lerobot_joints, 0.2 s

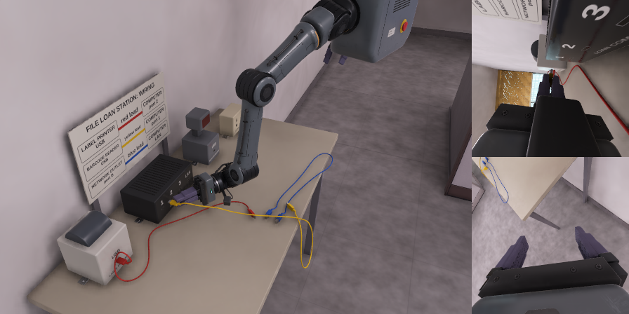R joints 33 92 -60 132 -48 17 -121, 269 -266 1007, -5 62 -79, 92 -27 -27, 94. L joints 19 70 -111 68 48 -81 39, 183 799 868, 24 97 -6, -8 -4 -100, 8. Torso joints 511. Base. Camera -593 1371 1708, 55 -60 -58, -74 -67 0
{"right_j1.pos": 33.4, "right_j2.pos": 92.2, "right_j3.pos": -60.0, "right_j4.pos": 132.2, "right_j5.pos": -48.1, "right_j6.pos": 16.5, "right_j7.pos": -121.4, "right_grip.pos": 100, "left_j1.pos": 18.9, "left_j2.pos": 70.0, "left_j3.pos": -111.2, "left_j4.pos": 67.9, "left_j5.pos": 47.9, "left_j6.pos": -80.6, "left_j7.pos": 39.5, "left_grip.pos": 8, "t1.pos": 510.7, "forward.pos": 0.0, "left.pos": 0.0, "turn_left.pos": 0.0}

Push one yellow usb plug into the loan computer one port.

{"right_j1.pos": 33.4, "right_j2.pos": 92.2, "right_j3.pos": -60.0, "right_j4.pos": 132.2, "right_j5.pos": -48.1, "right_j6.pos": 16.5, "right_j7.pos": -121.4, "right_grip.pos": 100, "left_j1.pos": 18.9, "left_j2.pos": 70.1, "left_j3.pos": -111.2, "left_j4.pos": 68.0, "left_j5.pos": 47.9, "left_j6.pos": -80.6, "left_j7.pos": 39.6, "left_grip.pos": 0, "t1.pos": 510.7, "forward.pos": 0.0, "left.pos": 0.0, "turn_left.pos": 0.0}
